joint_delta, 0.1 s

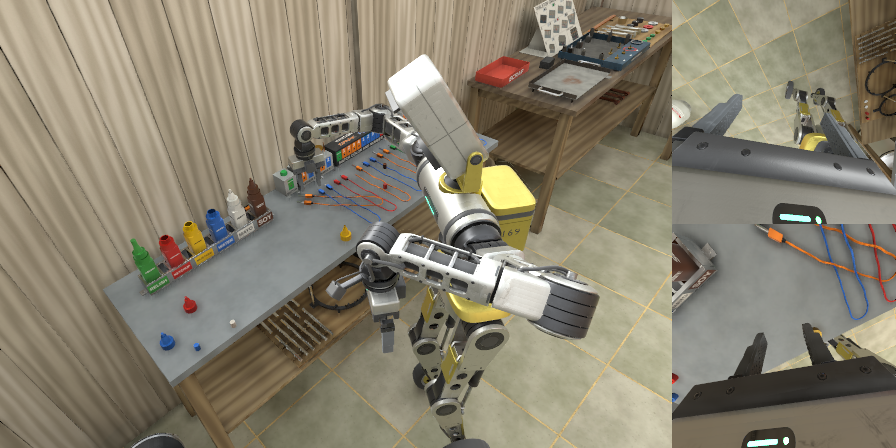R joints 70 77 -62 101 87 -100 97, 399 -419 189, 0 -1 -100, -96 -26 0, 51. L joints 3 122 22 118 130 -94 35, 299 317 362, 0 0 -100, 0 -100 0, 110. Torso joints 478. Base. Camera 392 857 1095, -4 -76 -65, -99 13 -9

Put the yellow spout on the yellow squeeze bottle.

R500500500502500499502500 L504498499502500498501500 B502500500
